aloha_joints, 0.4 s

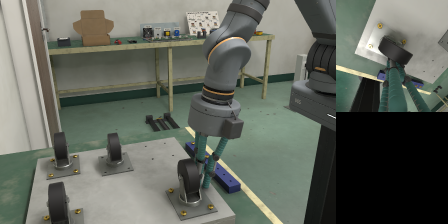R joints -42 35 29 123 -17 24 -64, 530 126 827, 15 -5 -99, 95 -26 15, 15. Torso joints 695. Base. Camera 754 652 1215, -26 -90 -36, -96 29 -2
[-0.729, 0.614, 0.505, 2.142, -0.293, 0.416, -1.124, 0.12, 0.695, 0.000, 0.000, 0.000]

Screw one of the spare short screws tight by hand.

[-0.415, 0.283, 0.453, 2.255, 0.070, 0.335, -2.074, 0.23, 0.695, 0.000, 0.000, 0.001]
